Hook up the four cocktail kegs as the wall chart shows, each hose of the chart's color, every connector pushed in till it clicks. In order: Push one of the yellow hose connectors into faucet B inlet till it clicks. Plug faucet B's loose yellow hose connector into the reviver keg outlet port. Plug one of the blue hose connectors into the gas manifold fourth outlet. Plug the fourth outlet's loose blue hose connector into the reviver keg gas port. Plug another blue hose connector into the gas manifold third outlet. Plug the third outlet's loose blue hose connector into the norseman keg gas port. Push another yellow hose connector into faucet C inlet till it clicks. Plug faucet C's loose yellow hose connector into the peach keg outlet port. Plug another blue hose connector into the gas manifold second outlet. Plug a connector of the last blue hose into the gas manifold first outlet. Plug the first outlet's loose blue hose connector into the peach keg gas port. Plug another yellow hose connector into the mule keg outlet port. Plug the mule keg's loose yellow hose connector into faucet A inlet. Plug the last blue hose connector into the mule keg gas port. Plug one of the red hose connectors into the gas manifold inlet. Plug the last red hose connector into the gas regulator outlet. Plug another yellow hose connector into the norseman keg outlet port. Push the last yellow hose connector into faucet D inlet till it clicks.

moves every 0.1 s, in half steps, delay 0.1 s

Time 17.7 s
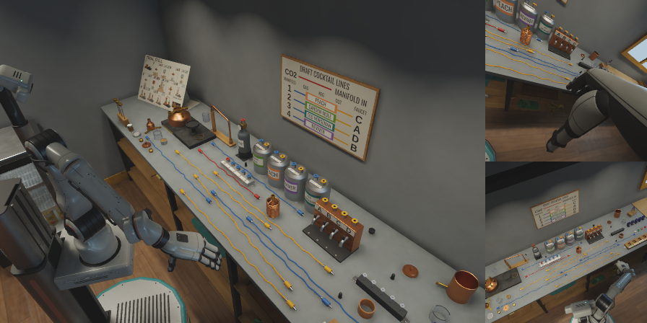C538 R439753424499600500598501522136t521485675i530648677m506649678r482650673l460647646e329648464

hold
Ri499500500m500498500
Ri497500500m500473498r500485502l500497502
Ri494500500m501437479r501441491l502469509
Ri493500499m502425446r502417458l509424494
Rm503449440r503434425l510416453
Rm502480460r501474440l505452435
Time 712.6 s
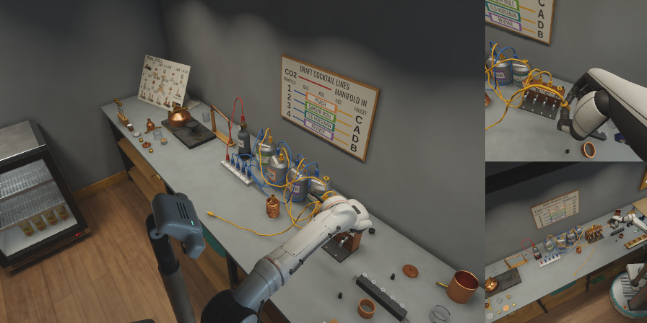C538 R567736452484595528584498554003t525549655i525583657m509564589r485561579l469560572e477681340

Rt501518490i503483490m500500499r500501499l500500499 B476552501
Rt501514493i503487493m500501497r500502498l500501498 B477549500
Rt500510495i502489495m500500498l500500499 B479544500
Rm500499500r499500500l501500501 B484533500
Rm500499502r500499501 B490521501
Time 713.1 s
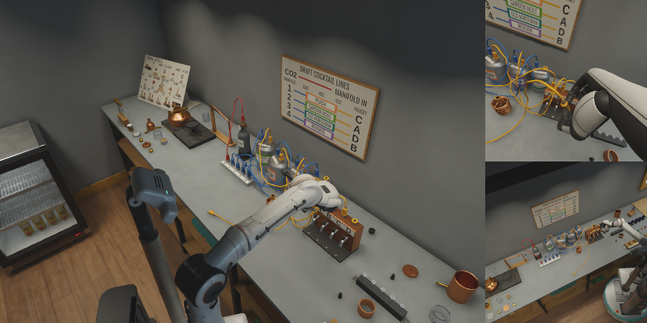C538 R550736475484595528584498554004t524549655i525583657m509564587r485562578l468560571e460681362

Rt501512494i502488494l501499501 B496509500
Rt501511495i502489495
hold
hold
hold
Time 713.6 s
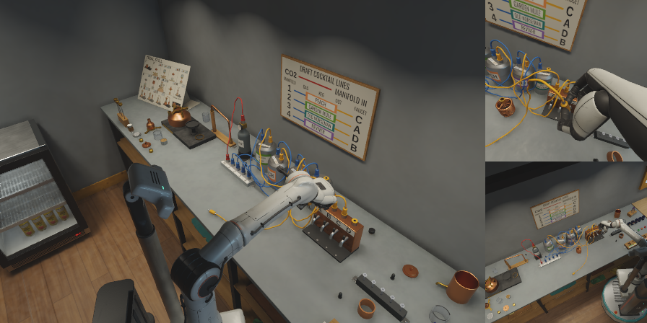C538 R549736477484595528584498554003t524549654i525583657m509564588r486561579l468559571e459681364

R498498500
hold
hold
hold
R505476526511512505500
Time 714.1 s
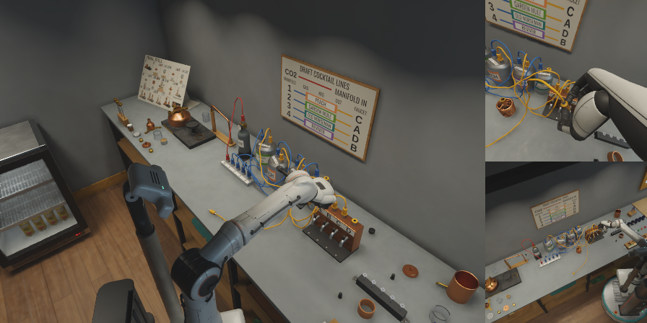C538 R549736477484595528584498554003t524549654i525583657m509564588r486561579l468559571e459681365

R510452553519524508500
R511444565523528509500t501512494i502488493l501500501
R513446565525528511500t502514493i503486492
R522452570523526509500t502517492i503483491
R533458577523522509500t502519490i504481489
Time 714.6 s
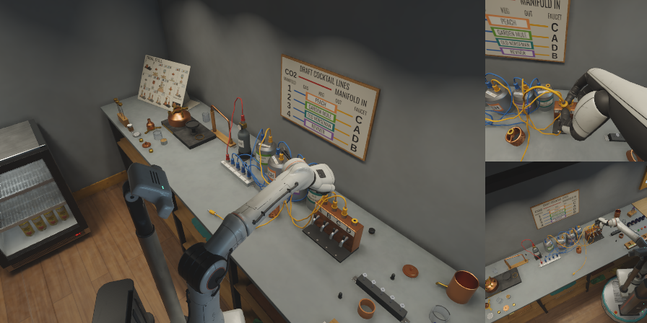C538 R553722496485586549595498532003t524549654i525583657m509564588r486561579l469559572e465681371

R547476581521512508500t503521489i505479488
R561490580519504506500t503524487i505477486
R571506575515496504500
R577516572512490503500
R576526568510488503500
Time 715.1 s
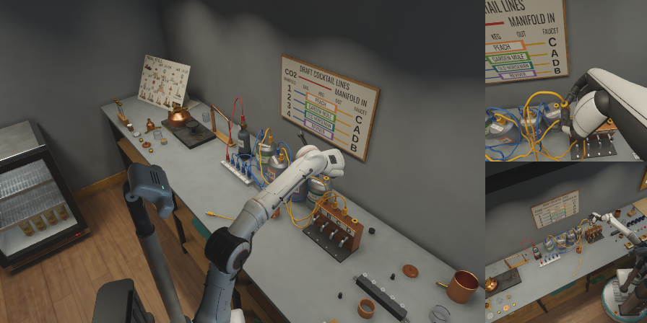C538 R569721518480578560595501530003t524549654i525583657m509564588r486561579l469559572e482688390

R575532562510488501500
R566538551510486501500
R559548542510486501500
R543556525508488501500
R534562512506490499500
